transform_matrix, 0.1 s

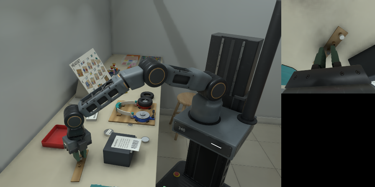R 599 -276 27, -1 0 -100, -100 7 1, 18. Base. Camera 900 311 621, -67 -59 -44, -67 74 3
matrix: -0.075 -0.997 -0.007 0.599 -0.997 0.075 0.003 -0.276 -0.003 0.007 -1.000 0.027; gripper: 0.018
base: 0.000 0.000 0.000

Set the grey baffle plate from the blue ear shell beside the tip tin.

matrix: -0.127 -0.992 -0.006 0.590 -0.992 0.127 0.004 -0.276 -0.003 0.007 -1.000 0.060; gripper: 0.042
